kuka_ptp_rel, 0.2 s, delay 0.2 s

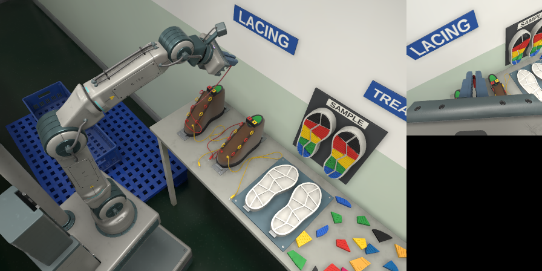R joints 10 -7 -11 81 2 50 13, 527 -189 474, 78 -27 -57, -47 -85 -24, 6. Torso joints 357. Camera -97 -545 1034, 49 36 -79, 59 -80 0

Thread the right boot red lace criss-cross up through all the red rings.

PTP_REL {A1 0.79, A2 1.83, A3 -1.46, A4 -3.35, A5 3.44, A6 -0.06, A7 -0.63}
GRIP(0.0)
